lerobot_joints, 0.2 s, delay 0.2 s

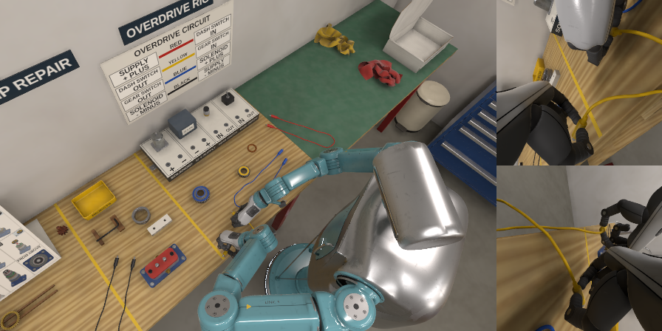R joints 42 11 -64 98 25 -55 -33, 461 85 23, 57 2 -82, -3 100 0, 2, tips 18 34 106, 19 58 107, 6 44 67. L joints 92 40 -121 127 -148 90 -94, 408 228 42, -4 44 -90, -99 8 8, 2, tips 17 -34 106, 18 -58 108, 6 -45 63. Torso joints 338. Base. Camera 285 430 1141, 20 -44 -88, -84 -53 8
{"right_j1.pos": 41.6, "right_j2.pos": 10.6, "right_j3.pos": -64.0, "right_j4.pos": 97.7, "right_j5.pos": 25.1, "right_j6.pos": -55.3, "right_j7.pos": -33.3, "right_grip.pos": 2, "right_thumb_x.pos": 17.8, "right_thumb_y.pos": 34.1, "right_thumb_z.pos": 105.9, "right_index_x.pos": 18.8, "right_index_y.pos": 57.8, "right_index_z.pos": 107.3, "right_middle_x.pos": 6.3, "right_middle_y.pos": 43.5, "right_middle_z.pos": 67.2, "left_j1.pos": 91.6, "left_j2.pos": 40.1, "left_j3.pos": -120.6, "left_j4.pos": 127.5, "left_j5.pos": -147.8, "left_j6.pos": 89.9, "left_j7.pos": -93.6, "left_grip.pos": 2, "left_thumb_x.pos": 17.5, "left_thumb_y.pos": -34.3, "left_thumb_z.pos": 106.2, "left_index_x.pos": 18.4, "left_index_y.pos": -57.7, "left_index_z.pos": 107.6, "left_middle_x.pos": 6.4, "left_middle_y.pos": -44.6, "left_middle_z.pos": 62.6, "t1.pos": 338.1, "forward.pos": 0.0, "left.pos": 0.0, "turn_left.pos": 0.0}

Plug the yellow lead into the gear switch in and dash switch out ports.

{"right_j1.pos": 44.2, "right_j2.pos": 23.3, "right_j3.pos": -55.2, "right_j4.pos": 111.2, "right_j5.pos": 39.8, "right_j6.pos": -58.4, "right_j7.pos": -32.9, "right_grip.pos": 0, "right_thumb_x.pos": 18.7, "right_thumb_y.pos": 39.6, "right_thumb_z.pos": 103.5, "right_index_x.pos": 19.6, "right_index_y.pos": 51.3, "right_index_z.pos": 105.0, "right_middle_x.pos": 6.3, "right_middle_y.pos": 44.0, "right_middle_z.pos": 63.2, "left_j1.pos": 102.7, "left_j2.pos": 42.8, "left_j3.pos": -112.0, "left_j4.pos": 125.4, "left_j5.pos": -132.5, "left_j6.pos": 87.9, "left_j7.pos": -104.1, "left_grip.pos": 0, "left_thumb_x.pos": 17.8, "left_thumb_y.pos": -38.3, "left_thumb_z.pos": 104.7, "left_index_x.pos": 19.3, "left_index_y.pos": -52.9, "left_index_z.pos": 104.8, "left_middle_x.pos": 6.4, "left_middle_y.pos": -44.6, "left_middle_z.pos": 62.5, "t1.pos": 338.2, "forward.pos": 0.0, "left.pos": 0.0, "turn_left.pos": 0.0}
